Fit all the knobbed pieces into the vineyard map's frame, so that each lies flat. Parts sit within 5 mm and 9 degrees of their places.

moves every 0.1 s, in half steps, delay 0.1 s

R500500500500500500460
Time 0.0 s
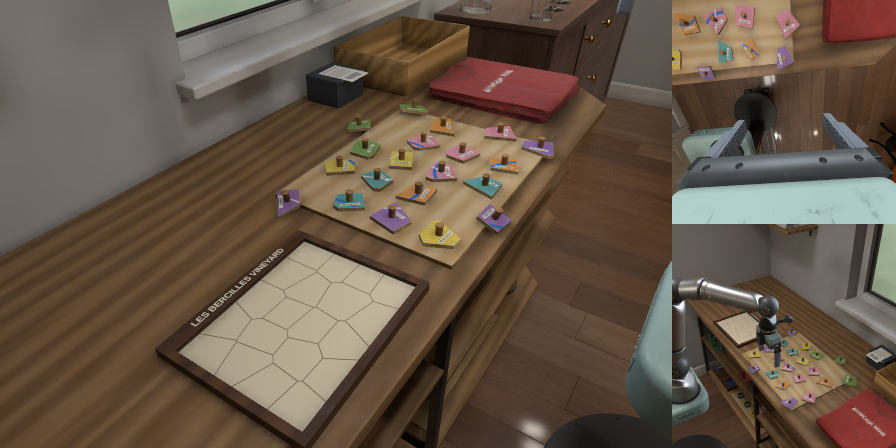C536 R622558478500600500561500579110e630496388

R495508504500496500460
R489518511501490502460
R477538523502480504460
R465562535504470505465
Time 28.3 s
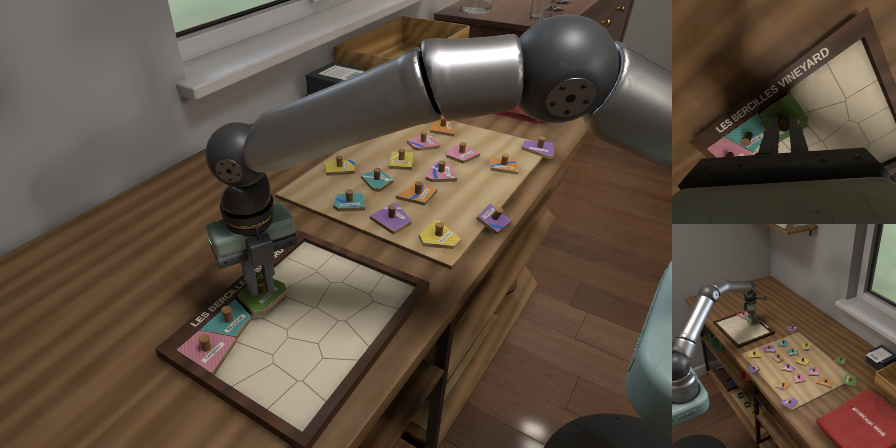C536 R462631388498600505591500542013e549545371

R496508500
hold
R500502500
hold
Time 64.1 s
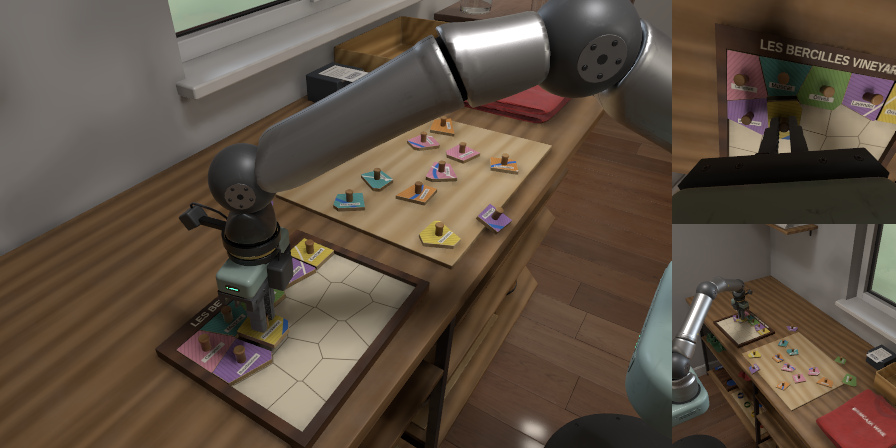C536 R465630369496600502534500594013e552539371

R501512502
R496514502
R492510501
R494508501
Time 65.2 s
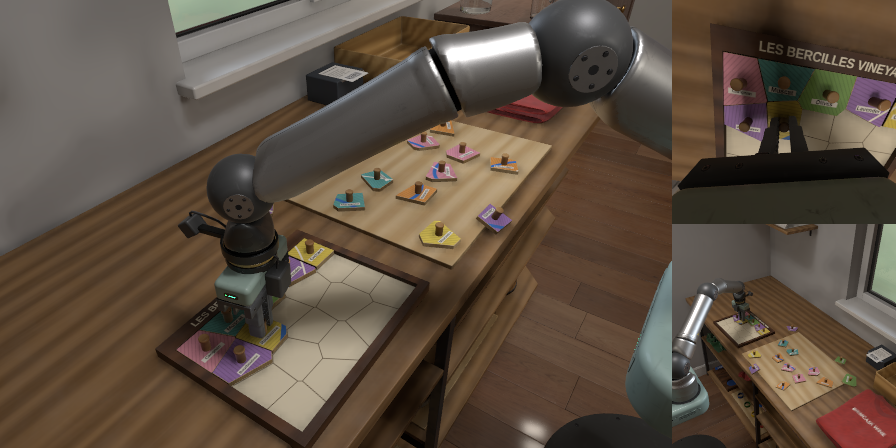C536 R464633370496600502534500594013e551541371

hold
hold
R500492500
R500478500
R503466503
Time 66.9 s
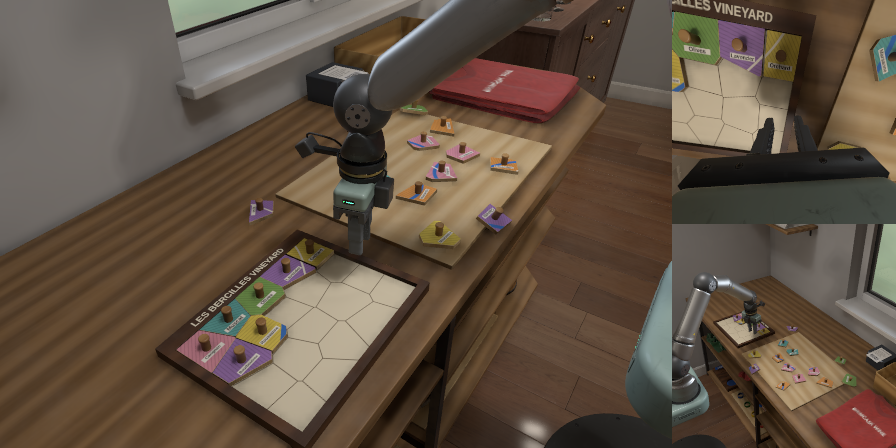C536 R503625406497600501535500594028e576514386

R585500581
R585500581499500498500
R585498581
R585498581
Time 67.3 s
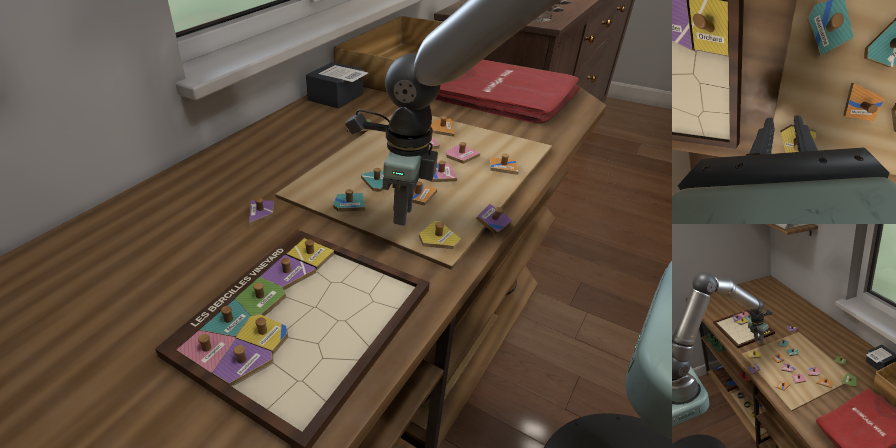C536 R524625427498600501535500594028e589508395

R585500581499500498500
R585500581
R584502579
R584500579501500497500
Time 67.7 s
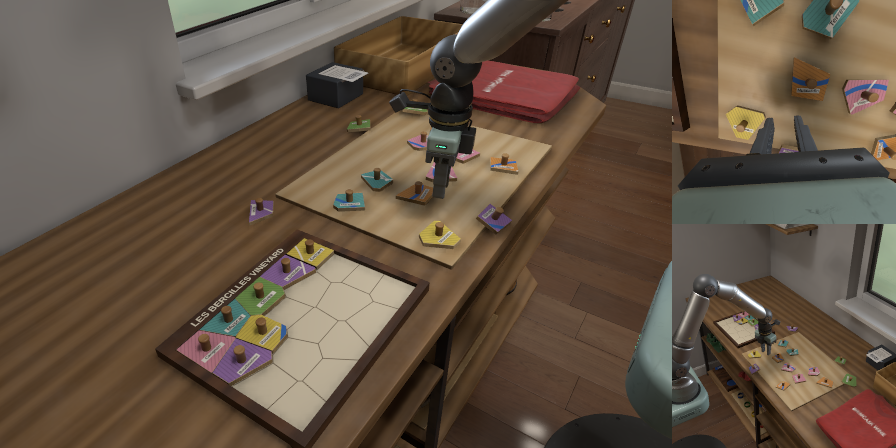C536 R540625442498600500535500594028e595507399

R585500581
R585500581
R585500581
R581500578
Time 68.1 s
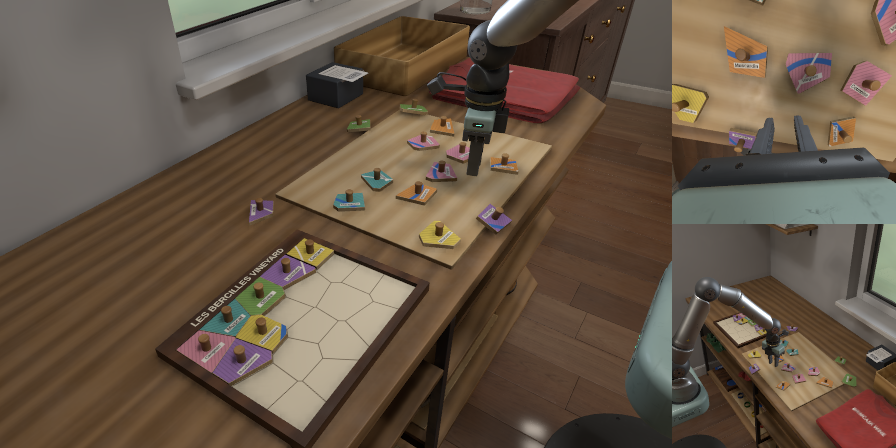C536 R559625460499600500535500594028e602506406

R577500574499502498500
R563504560
R541508541
R522510521
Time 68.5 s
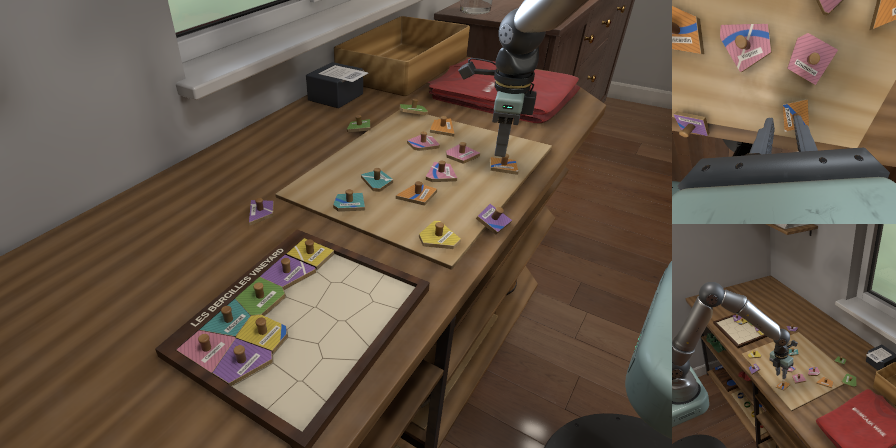C536 R576625476500600500535500594028e606508414

R508510508
R501508502
hold
hold
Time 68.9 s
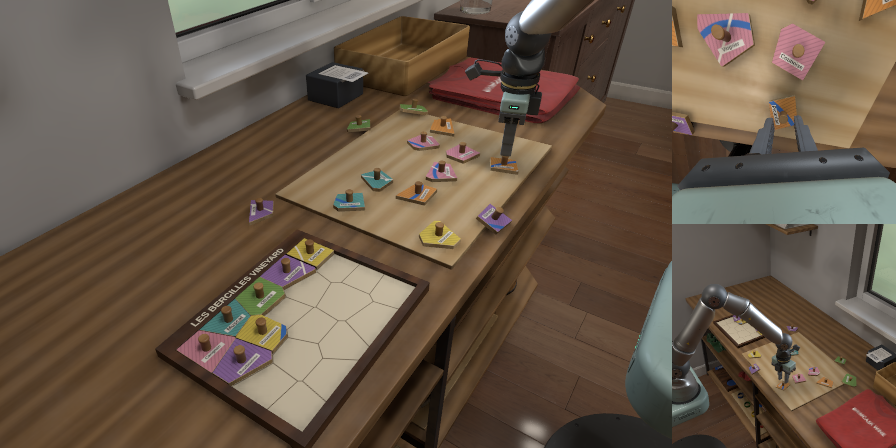C536 R579627479500600500535500593028e607509416

hold
R499508498
R499518498
R500524500
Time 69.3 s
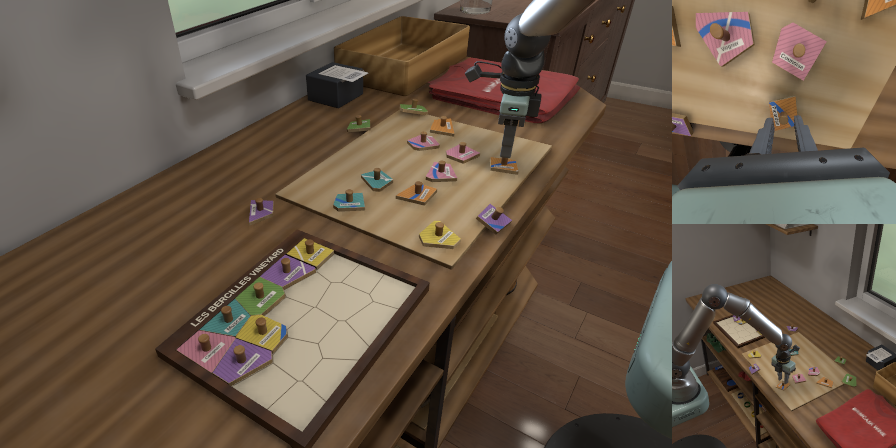C536 R579628479500600500535500593028e606509416

R501522502
R500516500
R500510500
R498506501
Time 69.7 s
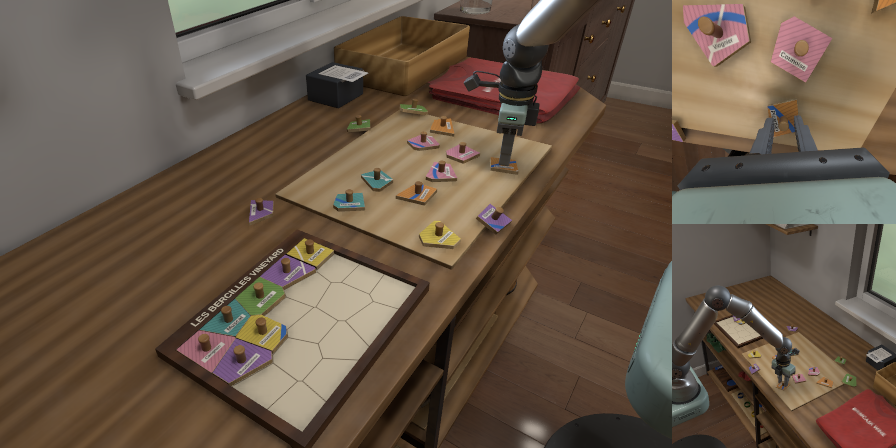C536 R579632479500600500535500593028e605511419

hold
hold
R500498500500500500472
hold
R500500500
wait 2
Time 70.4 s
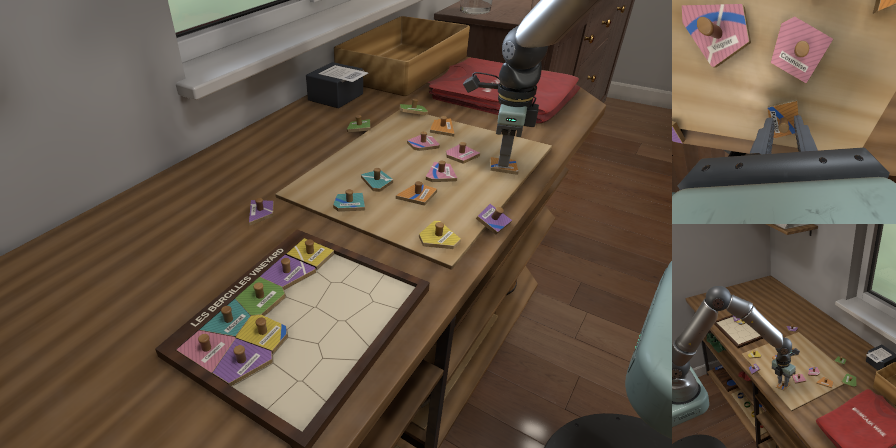C536 R578633479500600500535500593028e605511419

hold
hold
hold
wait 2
R500486500
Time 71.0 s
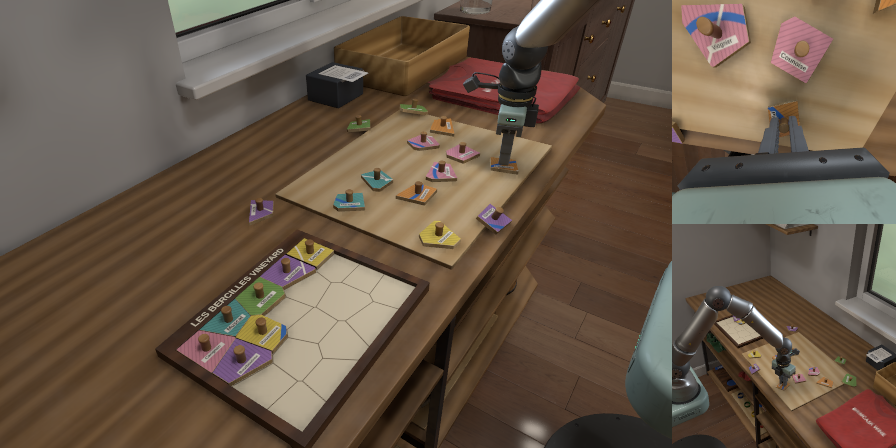C536 R578633479500600500535500593013e605511419

R500470500500498500500
R496456495500492500500
R486454487499484498500
R464464467499478498500
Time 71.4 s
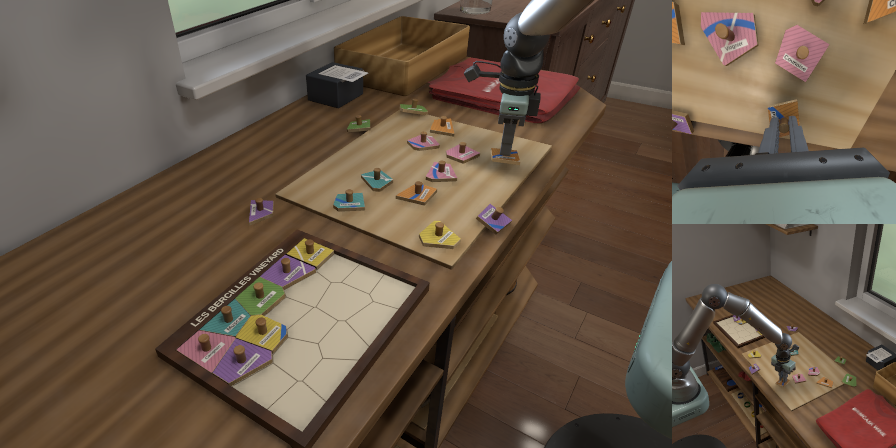C536 R578626478500600500531500595013e607509416

R442480446500476500500
R426492429500474500500
R416498421500472500500
R409500415498472501500
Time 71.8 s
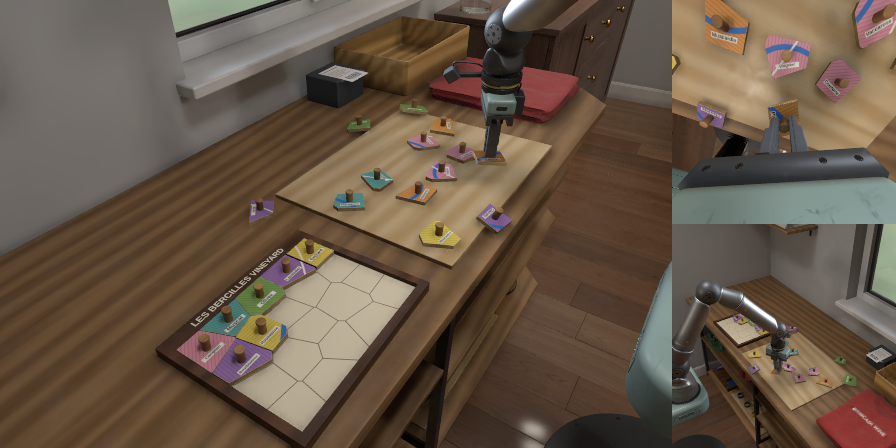C536 R564622465500600500513500599013e606506409

R409500415498474501500
R410500417500474500500
R410500417500474500500
R409500415500474500500
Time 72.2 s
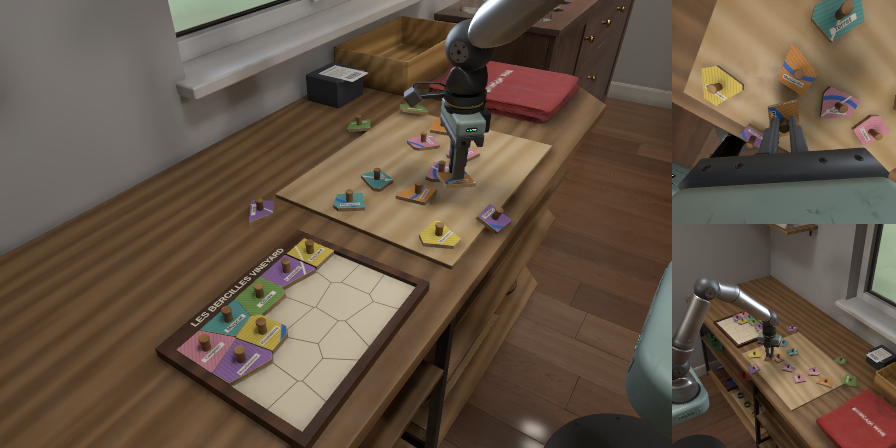C536 R544622447501600500492500600013e600506403

R409500415498472501500e459510476
R408500417499472503500
R410502417501474502500
R410500417500474500500
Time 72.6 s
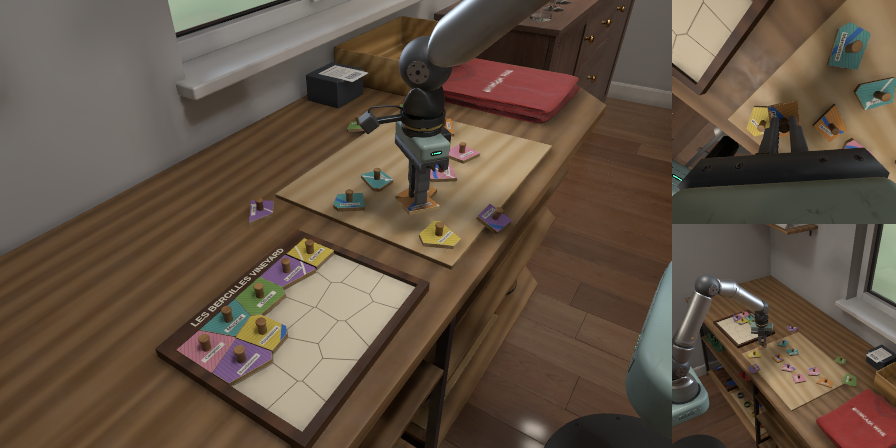C536 R524622428500600500471500596013e591508398

R409500415500474500500
R410500417500474500500
R409500415498472501500
R410500417499472503500
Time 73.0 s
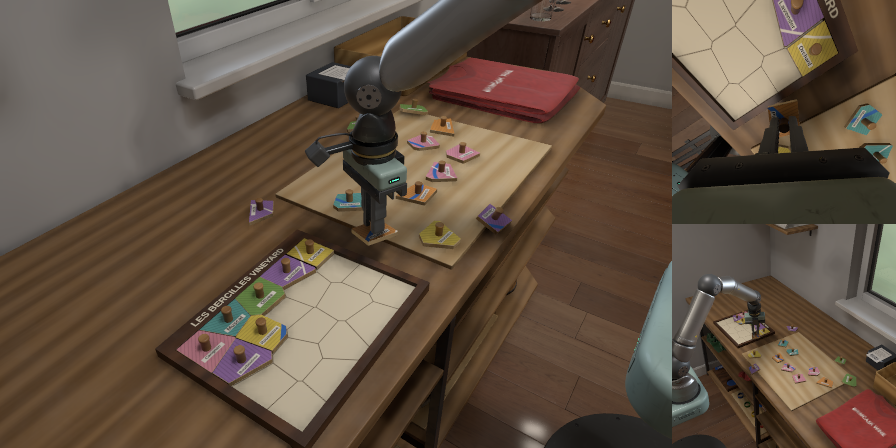C536 R504622409501600500452500588013e580514394

R410500417501474502500
R410500417500474500500
R413502420500472500500
R427506431501474502500
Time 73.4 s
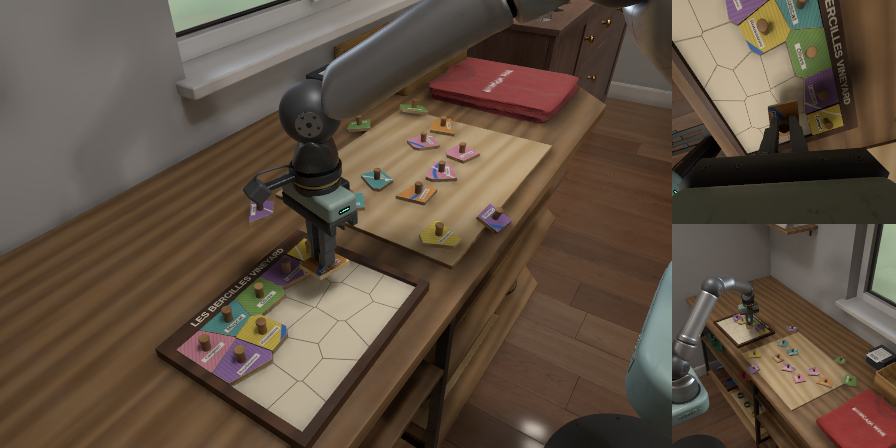C536 R484622391501600500435501576013e567523389

R442512446499476503500
R465524469498484501500
R486532488500490500500
R497528497
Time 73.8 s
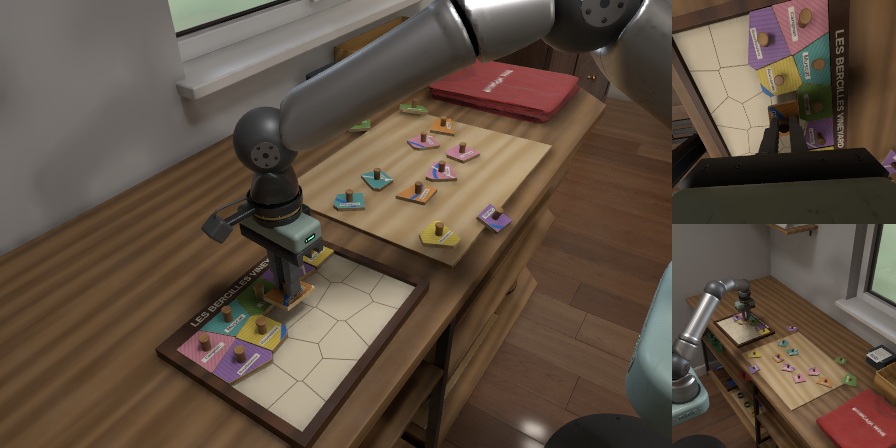C536 R473626381500600500424500565013e557533385

R499520498
R500510500
hold
hold
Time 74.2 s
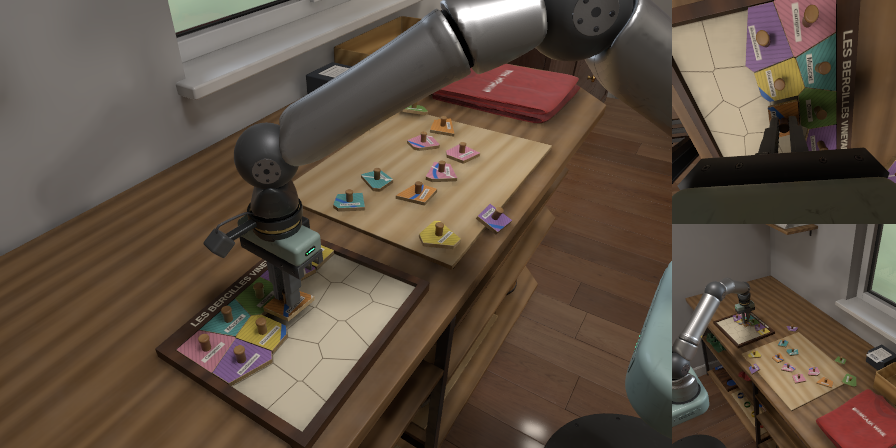C536 R473629380500600500423500564013e556535385

R500500500
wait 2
R500504500497500503500
R500506500495500504500
R500508500
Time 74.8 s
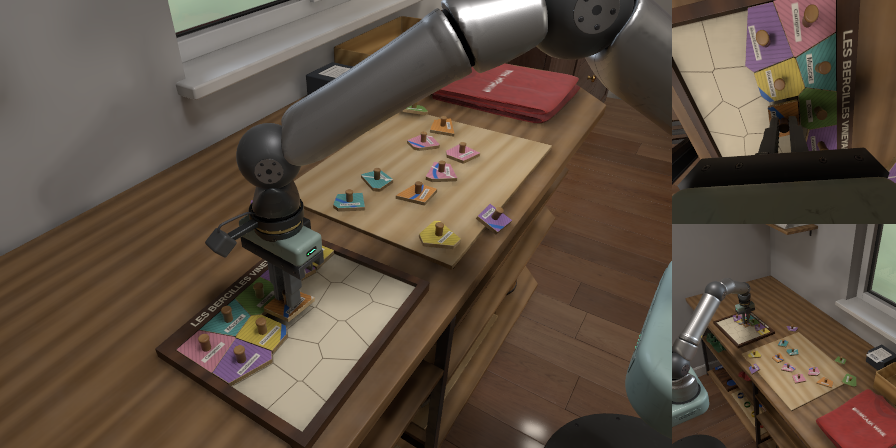C536 R473630380499600499423500564013e556535386

R497512499
R496512500
R495510498
R497508499
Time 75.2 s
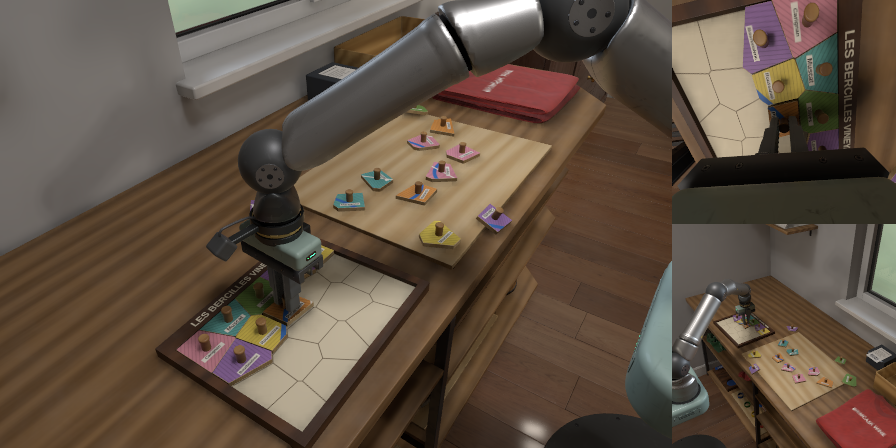C536 R472632380498600498423500564013e556535386

R500506500
hold
hold
R500502500500500500515
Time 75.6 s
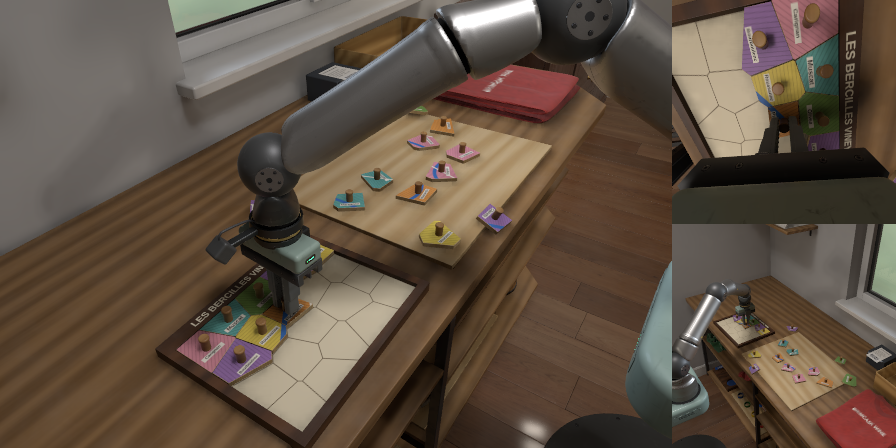C536 R472633380498600498423500564013e555536386

hold
R500502500
hold
R500492500
R500478500
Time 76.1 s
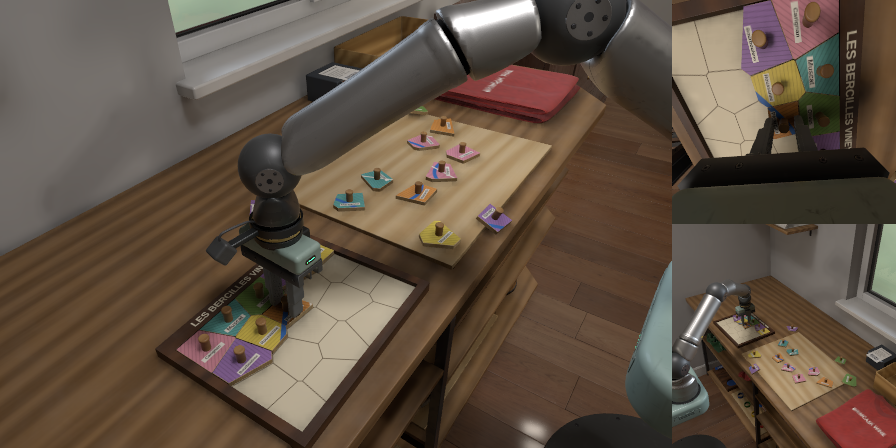C536 R472633380498600498423500564028e555536386

R502466506
R509460511500502500500
R523468529
R540482553
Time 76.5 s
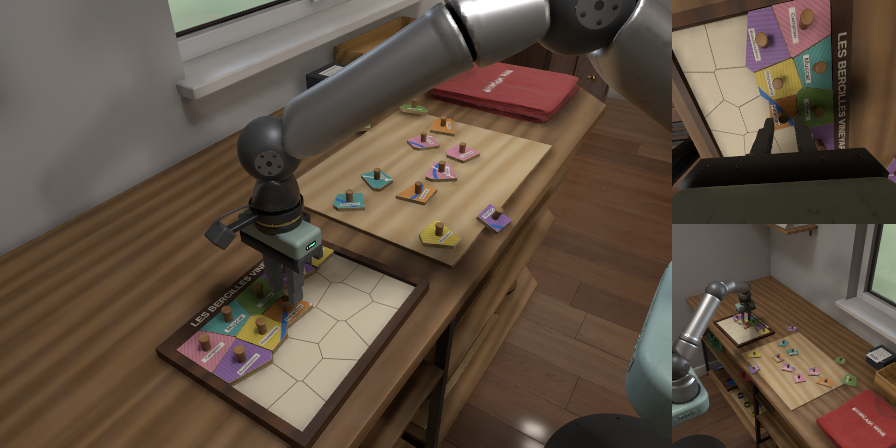C536 R474626382498600498424500565028e559531388

R555496572
R567500585
R572500591
R572500593502502499500
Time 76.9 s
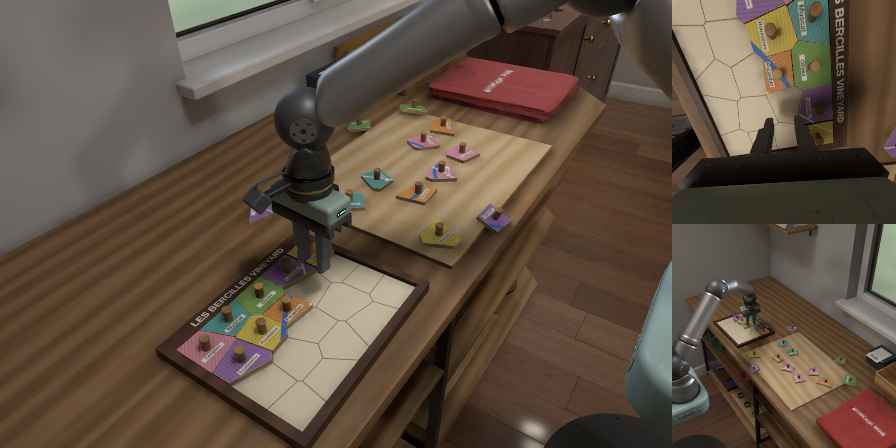C536 R485625396498600498424500565028e566525394

R572500593
R572500593501500497500
R572500593
R572500591
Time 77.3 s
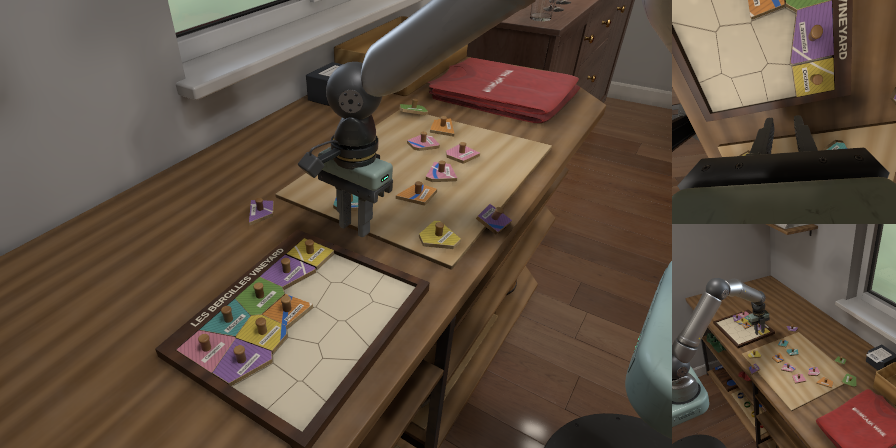C536 R501625417498600499424500565028e577518402

R572500593502502499500
R572500593
R572500593
R572500593
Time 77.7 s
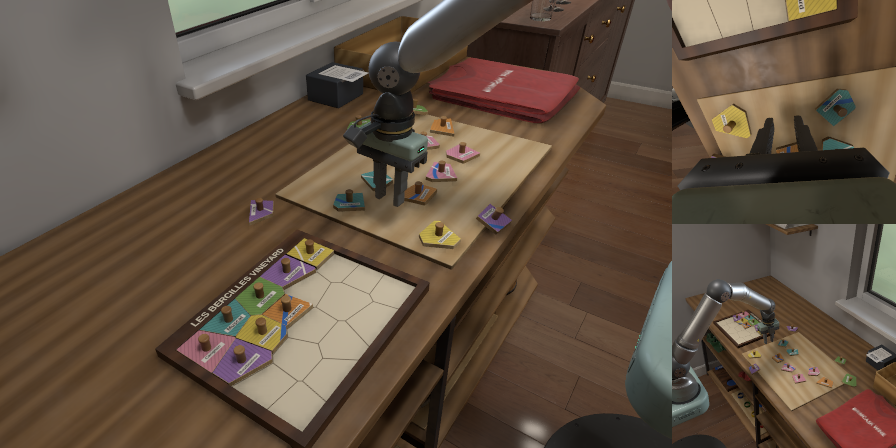C536 R519625440499600499425499566028e589514411

R572500593
R572498593501502497500
R569500590
R564502584
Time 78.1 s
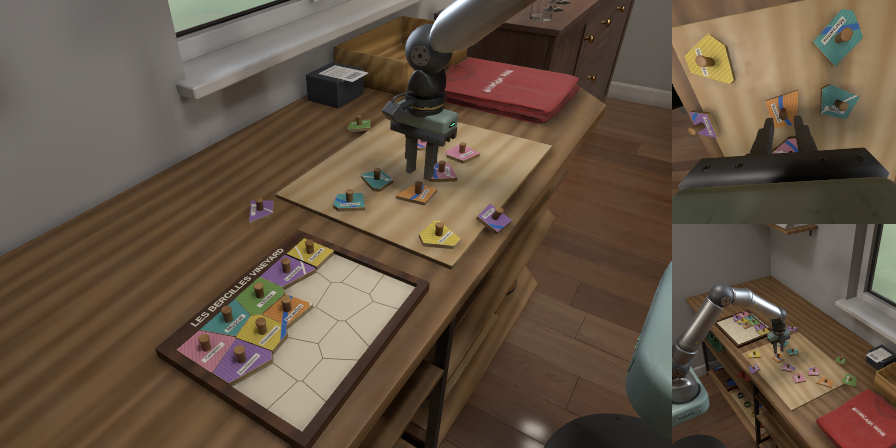C536 R533625458499600499425500566028e595514417

R553504569
R535506546
R519510524
R508512508
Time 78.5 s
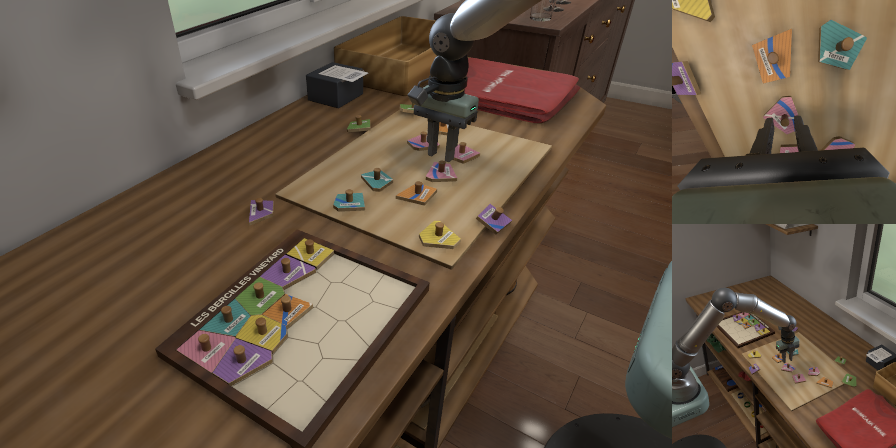C536 R544625473500600500425500567028e600516423

R501508502
hold
hold
hold
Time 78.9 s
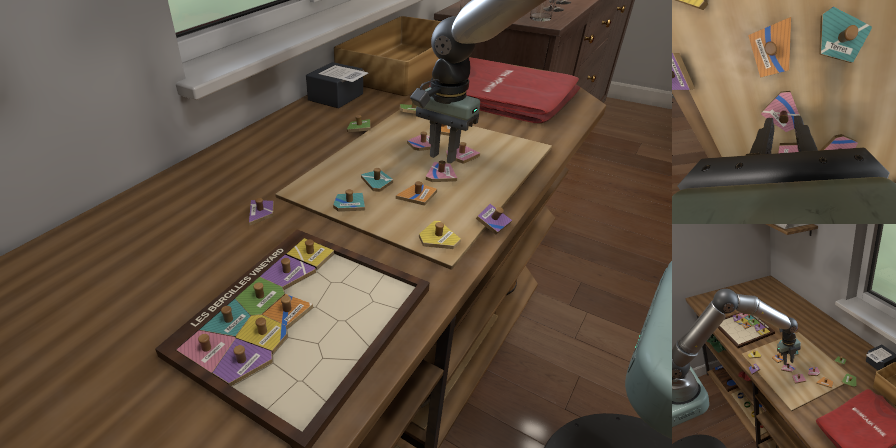C536 R545627474500600500425500567028e600516424

R499508498
R499518498
R500524500
R500522500
R500518500
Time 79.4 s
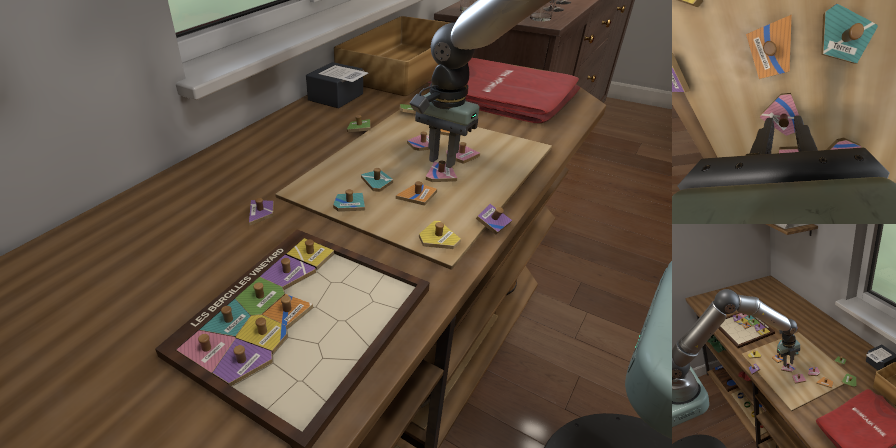C536 R545630474500600500425500567028e599518425

R500510500
R500504500
Re492500492
R500500500502500499471
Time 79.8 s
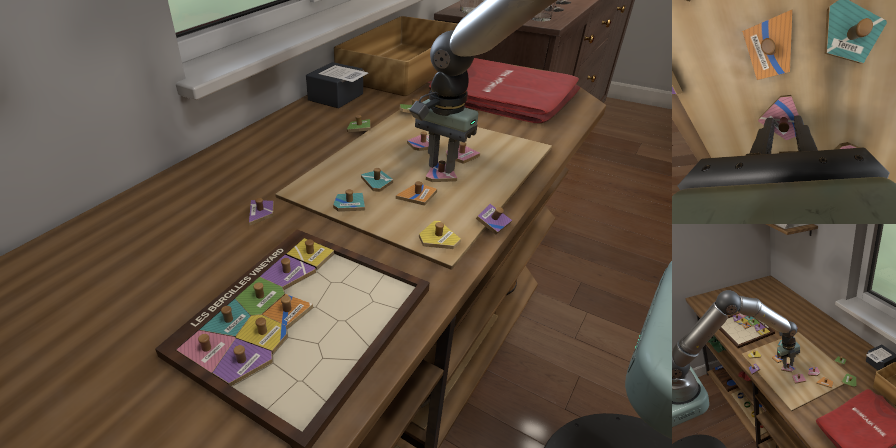C536 R545633474500600500425500567028e598519426

R498500501
R501500502500502500500
hold
hold
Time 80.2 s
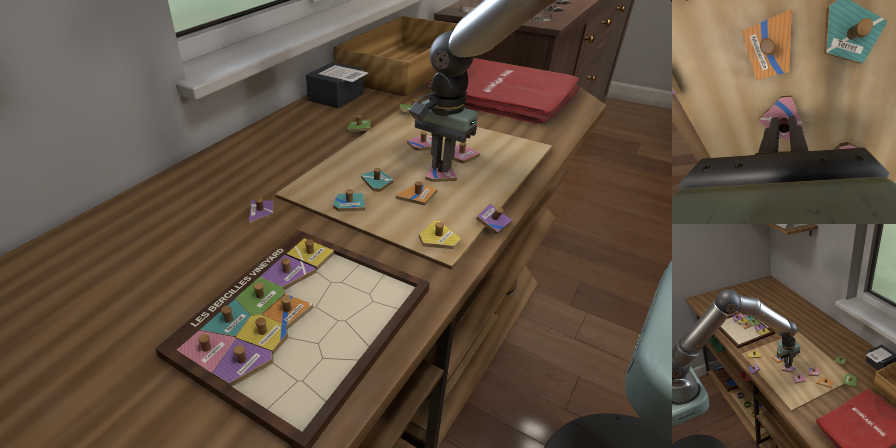C536 R545633474500600500426500567013e597519425

hold
R500486500
R499470498
R495456493500504500500
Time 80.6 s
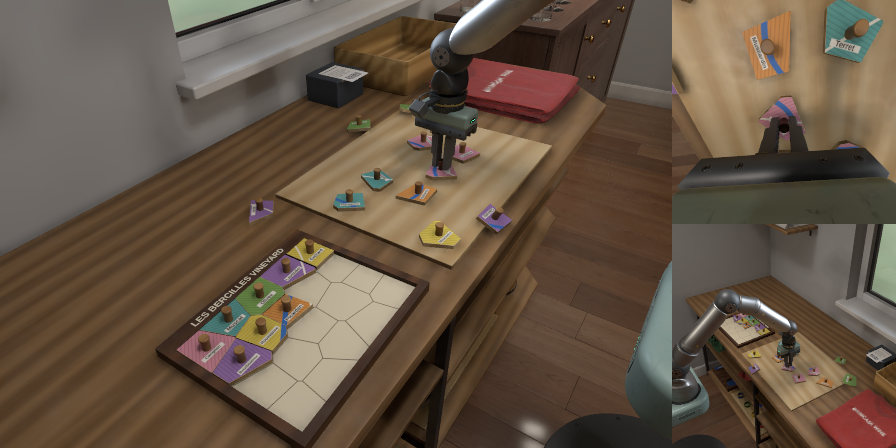C536 R545630474500600500426500567013e598517423

R487454486500508500500
R471464462500510500500
R452480438500514500500
R434492417500514500500
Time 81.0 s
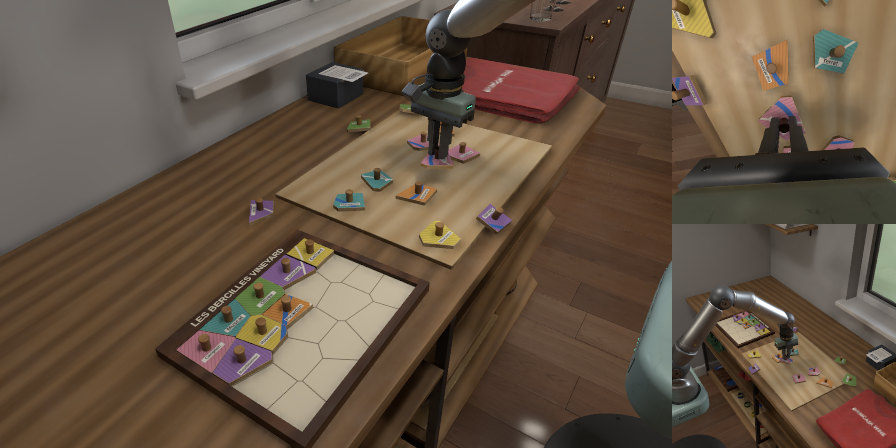C536 R540622468500600500430500572013e598514419

R425498406500514500500
R423500402498514501500
R423500402498514501500
R423500400500514500500
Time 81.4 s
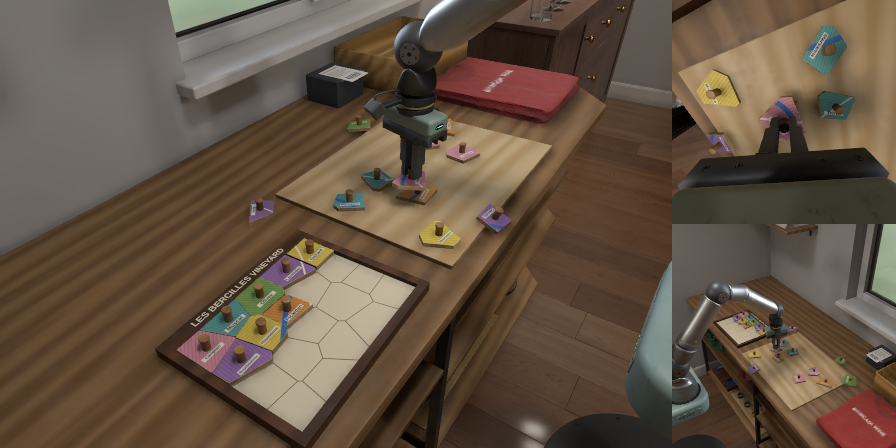C536 R524622447500600500439500579013e591513411

R421500401500514500500
R422500403498514501500
R423502402498514501500
R423500400500514500500
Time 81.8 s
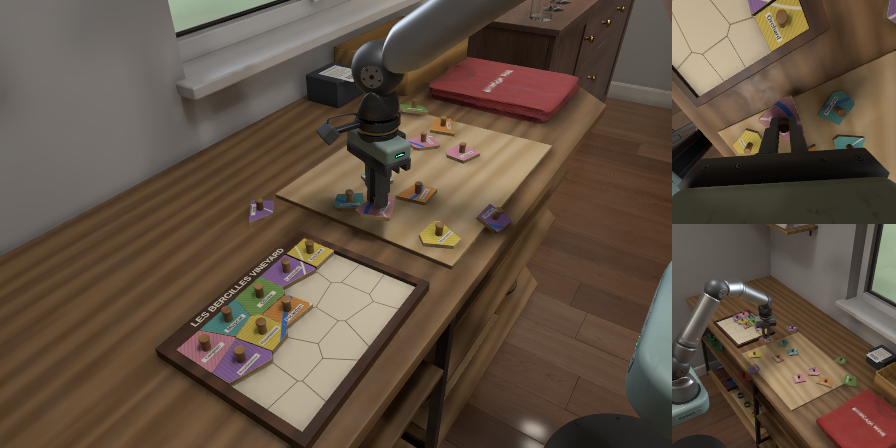C536 R507622426500600500448500585013e582515403

R423500400500514500500
R423500402500514500500
R425500406500514500500
R438506420499512503500
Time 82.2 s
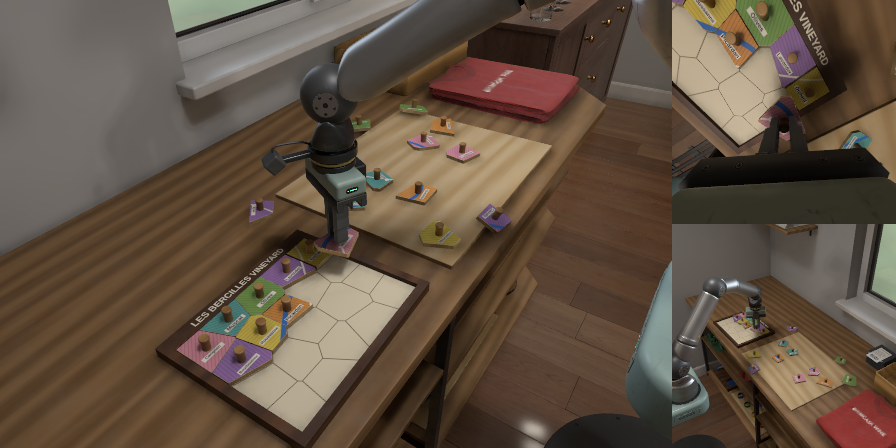C536 R490622404501600500458500591013e571521394

R452514438499512503500
R472522464500510500500
R487530484500506500500
R497528497
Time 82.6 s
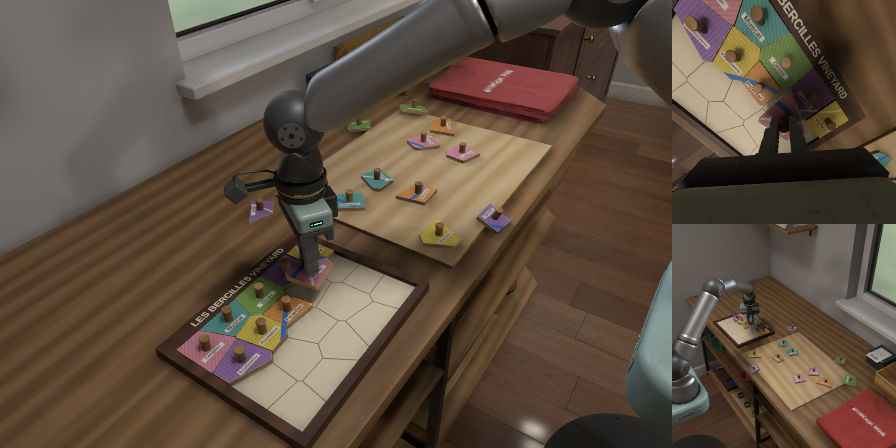C536 R481626392500600500465500594013e563527387

R500522500
R500512500
hold
hold
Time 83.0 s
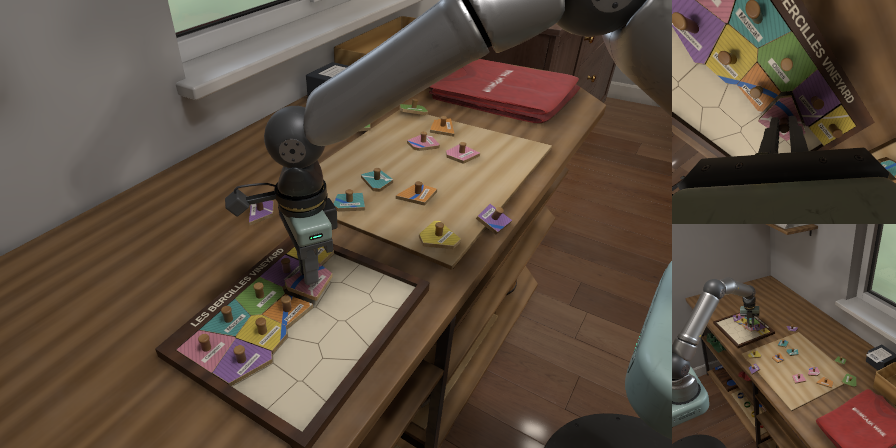C536 R480629392500600500466500594013e561529387

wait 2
R500502500
R500506500
R500510500
R498510501
R496512500
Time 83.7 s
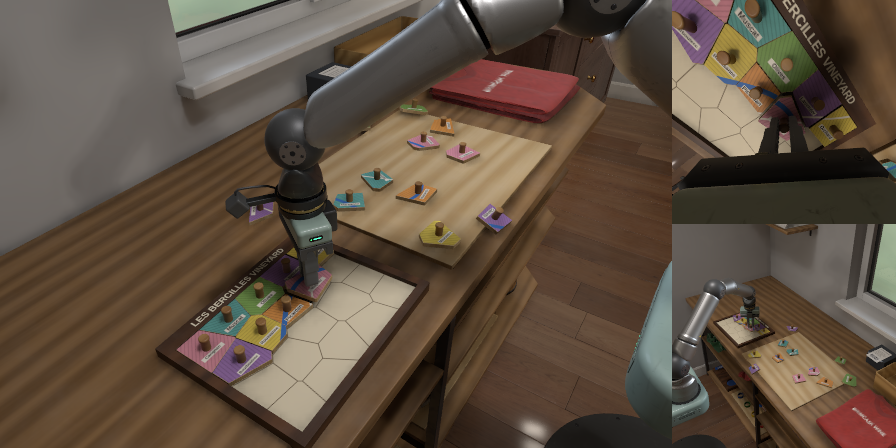C536 R480631392500600500466500594013e560530387

R494510501
R494508501
R498506501
hold
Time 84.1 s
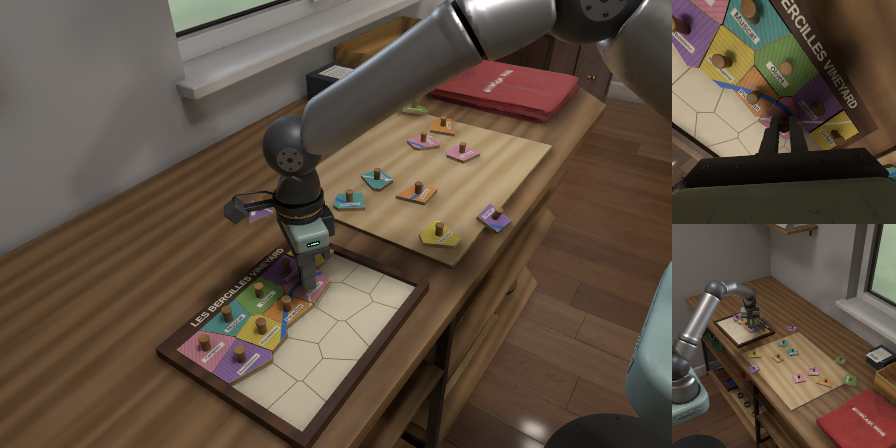C536 R479633392500600500466500594013e559531388

hold
R500502500500500500515
hold
hold
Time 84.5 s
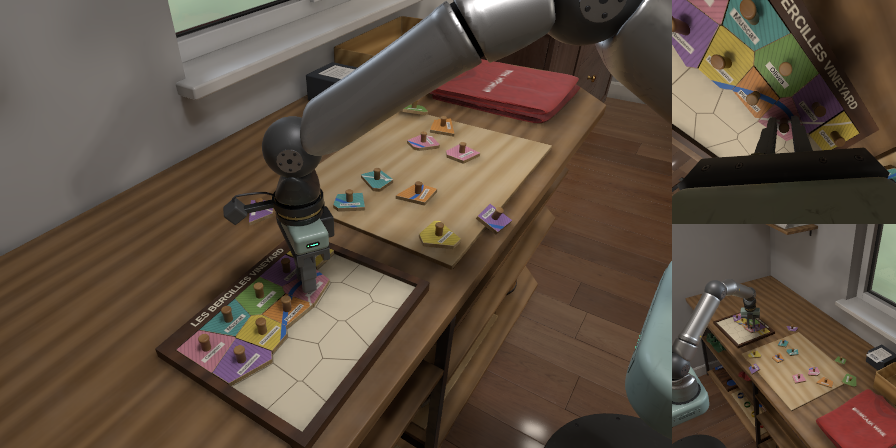C536 R479633392500600500466500594029e559532388

hold
R500492500
R500478500
R502466504
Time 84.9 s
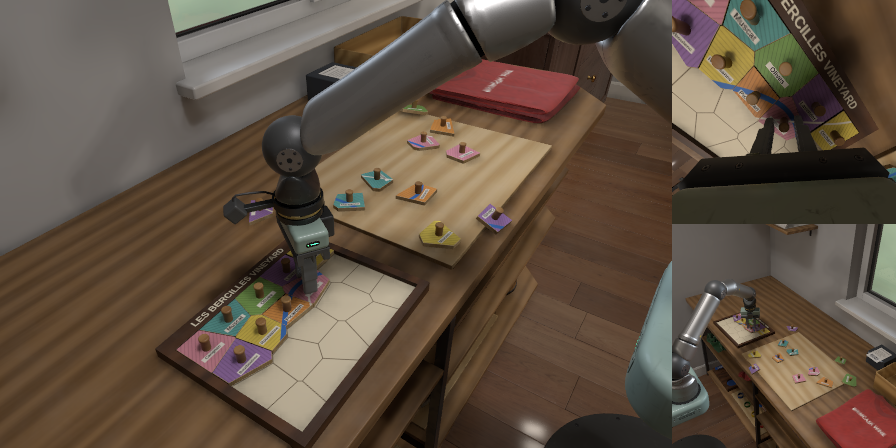C536 R479632392500600500466500594028e559531388

R505462511500498500500
R512468532
R518484558
R524496581
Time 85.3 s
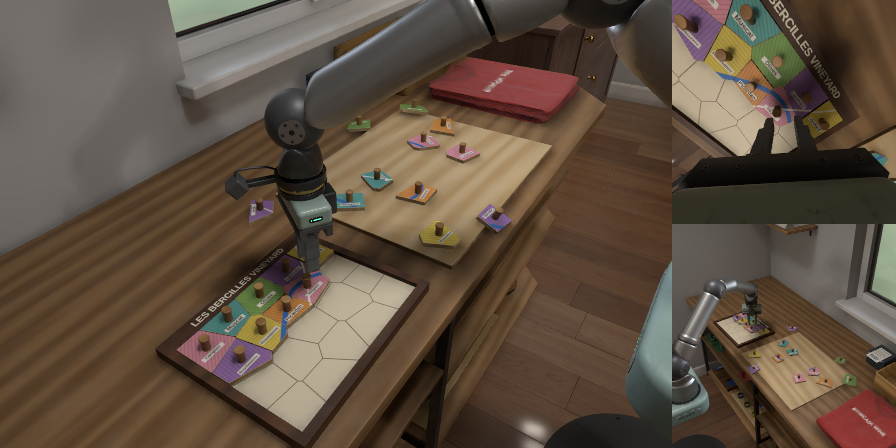C536 R481625397499600500465500594028e562528389

R527498595500498500500
R531500602
R533502603500498500500
R532500601
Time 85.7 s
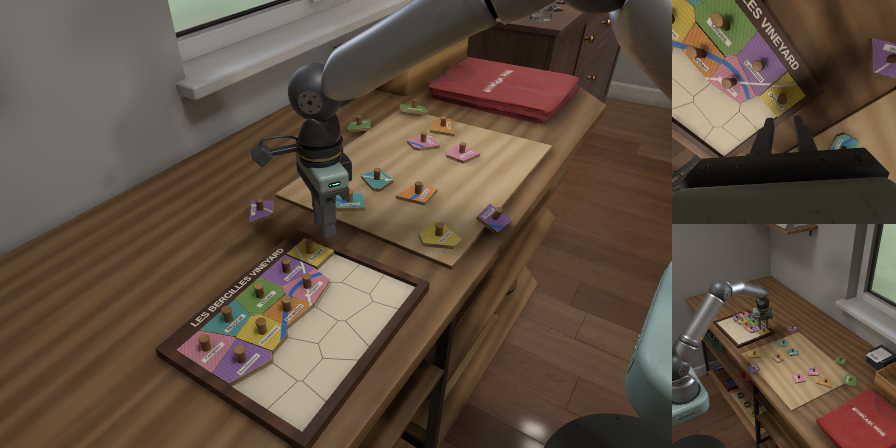C536 R487625418500600500464500593028e566527398

R531500602
R530502600500498500500
R529500594
R523502575
